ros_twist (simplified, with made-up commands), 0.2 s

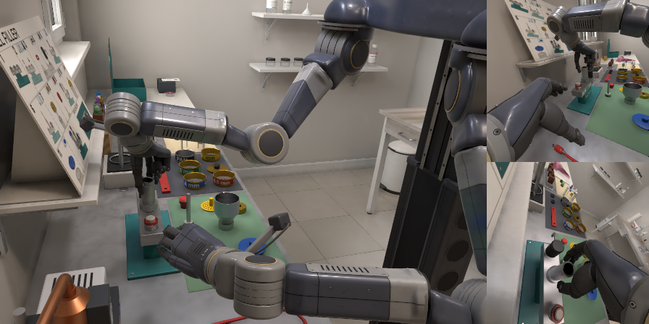R 548 -237 184, 0 0 -100, -49 -87 0, 44, tips 15 17 124, 24 76 126, 6 77 125, -10 40 62, -21 40 57. L 471 46 175, -13 -66 -74, -67 61 -43, 96, tips 15 12 123, 21 -106 124, 4 -106 125, -13 -107 122, -28 -104 102. Base. Camera 582 623 619, -28 -87 -40, -96 29 5

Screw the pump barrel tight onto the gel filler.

right_twist: {linear: {x: 0.000, y: -0.001, z: 0.000}, angular: {x: 0.00, y: 0.00, z: 0.87}}
right_gripper: {position: 0.044}
right_thumb: {thumb_x: 0.000, thumb_y: 0.000, thumb_z: 0.000}
right_index: {index_x: 0.000, index_y: 0.000, index_z: 0.000}
right_middle: {middle_x: 0.000, middle_y: 0.000, middle_z: 0.000}
right_ring: {ring_x: 0.000, ring_y: 0.001, ring_z: 0.005}
right_little: {little_x: 0.000, little_y: 0.000, little_z: 0.000}
left_twist: {linear: {x: 0.000, y: 0.000, z: 0.000}, angular: {x: 0.00, y: 0.00, z: 0.00}}
left_gripper: {position: 0.096}
left_thumb: {thumb_x: 0.000, thumb_y: 0.000, thumb_z: 0.000}
left_index: {index_x: 0.000, index_y: 0.000, index_z: 0.000}
left_middle: {middle_x: 0.000, middle_y: 0.000, middle_z: 0.000}
left_ring: {ring_x: 0.000, ring_y: 0.000, ring_z: 0.000}
left_little: {little_x: 0.000, little_y: 0.000, little_z: 0.000}
cmd_vel: {linear: {x: 0.000, y: 0.000}, angular: {z: 0.00}}
